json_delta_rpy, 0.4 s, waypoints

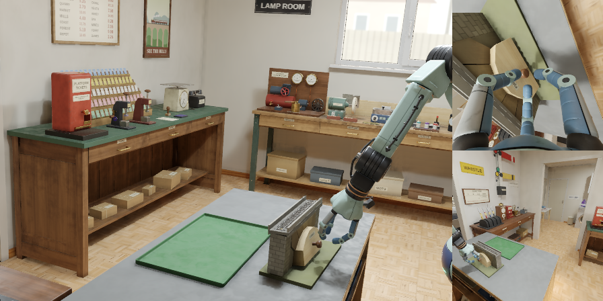R 432 241 98, 37 -14 -92, -32 91 -26, 26, tips 0 -21 147, 18 11 147, -18 10 146. Base. Camera 307 1547 615, 32 -92 -22, -94 -34 6

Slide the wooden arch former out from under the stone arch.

{"arm": {"position": {"x": 16.7, "y": -1.8, "z": 7.3}, "rotation": {"roll": 4.8, "pitch": 8.6, "yaw": 0.5}, "thumb": {"thumb_x": 0.0, "thumb_y": -0.5, "thumb_z": 0.0}, "index": {"index_x": 0.0, "index_y": 0.1, "index_z": 0.0}, "middle": {"middle_x": -0.1, "middle_y": 0.0, "middle_z": 0.0}}, "base": {"forward": -0.1, "left": -0.2, "turn_left": 0.0}}
